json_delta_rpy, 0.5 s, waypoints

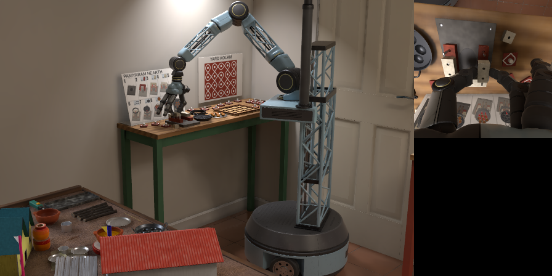R 691 201 75, 3 6 -100, 40 91 6, 21, tips 0 -22 176, 30 106 171, 0 21 178, -30 106 171. Base. Camera -699 3164 770, 36 -90 -25, -93 -37 0

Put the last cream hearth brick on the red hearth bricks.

{"arm": {"position": {"x": 0.0, "y": 0.0, "z": -8.0}, "grip": 0.04, "thumb": {"thumb_x": 0.0, "thumb_y": 4.4, "thumb_z": -1.1}, "index": {"index_x": 0.0, "index_y": -0.3, "index_z": 0.2}, "middle": {"middle_x": 0.0, "middle_y": -5.5, "middle_z": -1.2}, "ring": {"ring_x": 0.0, "ring_y": -0.1, "ring_z": 0.1}}, "base": {"forward": -0.2, "left": 0.0, "turn_left": 0.0}}
